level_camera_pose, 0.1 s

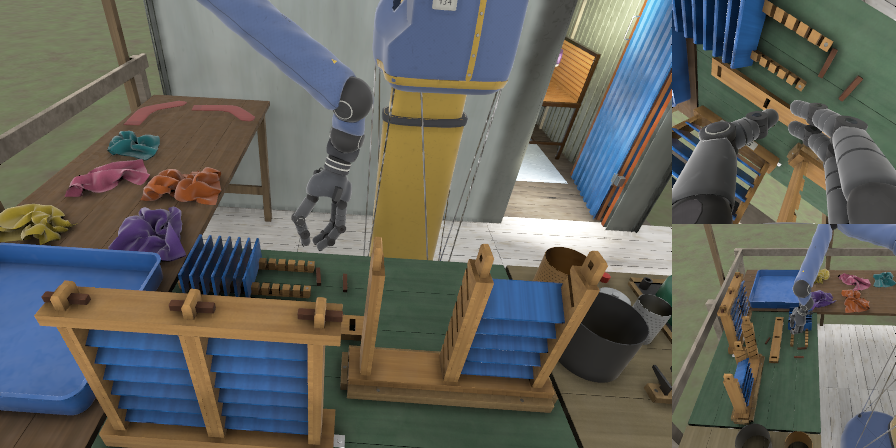R -32 625 785, -27 92 -27, 88 35 33, 14, tips 0 -19 176, 15 17 178, -15 17 178. Base. Camera 1613, 2 59 81, 100 -4 0
R492656446473592473588535533014t500500500i500500500m500500500 B500500500

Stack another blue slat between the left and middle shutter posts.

R481660452476595481593528522013
